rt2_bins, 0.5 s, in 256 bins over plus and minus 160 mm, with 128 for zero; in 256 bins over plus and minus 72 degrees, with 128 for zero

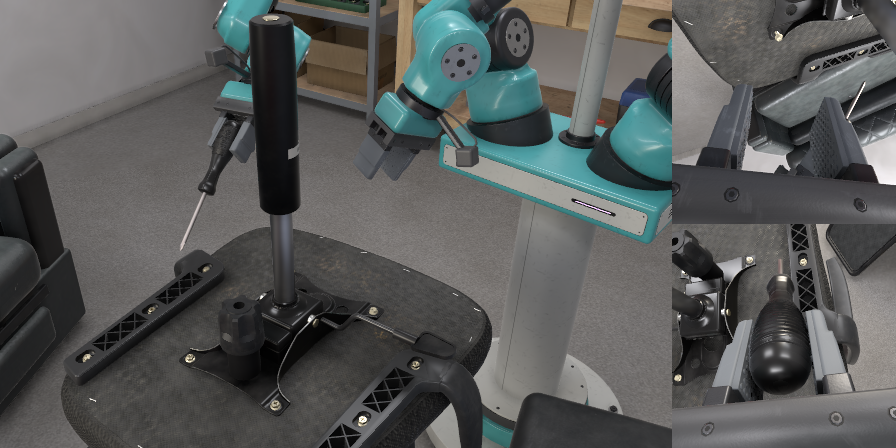R 733 -237 1000, 79 19 -58, 19 -98 -6, 33. L 640 -19 1009, 32 -35 -88, 92 -9 37, 45. Camera 1319 519 1450, -63 -57 -53, -67 74 0

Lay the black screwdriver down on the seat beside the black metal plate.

0 70 176 115 161 120 163 255 128 128 128 128 128 128 132
